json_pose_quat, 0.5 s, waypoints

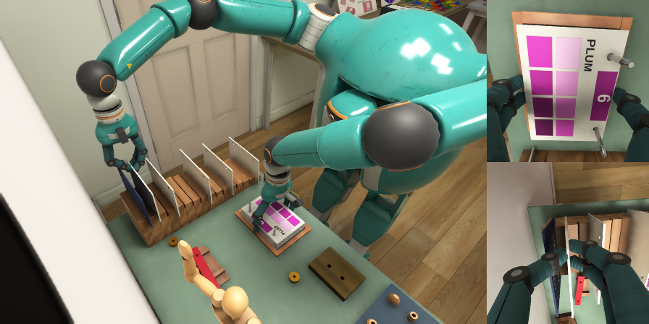R 617 -296 961, -1 0 -100, -100 1 1, 0, tips 0 -7 145, 12 7 146, -12 7 147. L 351 -43 794, 1 1 -100, 100 0 1, 103, tips 0 63 145, 12 -58 146, -12 -58 146. Base. Camera 728 307 1472, -45 -58 -68, -78 62 -1
{"right": {"position": [0.617, -0.296, 0.961], "rotation": [0.003, 0.703, -0.711, -0.004], "gripper": 0.000, "thumb": [0.000, -0.007, 0.145], "index": [0.012, 0.007, 0.146], "middle": [-0.012, 0.007, 0.147]}, "left": {"position": [0.351, -0.043, 0.794], "rotation": [0.000, 0.708, 0.707, 0.008], "gripper": 0.103, "thumb": [0.000, 0.063, 0.145], "index": [0.012, -0.058, 0.146], "middle": [-0.012, -0.058, 0.146]}, "base": [0.000, 0.000, 0.000]}

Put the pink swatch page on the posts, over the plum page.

{"right": {"position": [0.615, -0.257, 1.052], "rotation": [0.002, 0.702, -0.712, -0.005], "thumb": [0.000, 0.017, 0.130], "index": [0.012, -0.013, 0.136], "middle": [-0.012, -0.014, 0.136]}, "left": {"position": [0.352, -0.046, 0.826], "rotation": [0.027, 0.712, 0.701, 0.031], "gripper": 0.121, "thumb": [0.000, 0.071, 0.145], "index": [0.012, -0.068, 0.146], "middle": [-0.012, -0.068, 0.146]}, "base": [-0.001, 0.000, 0.000]}
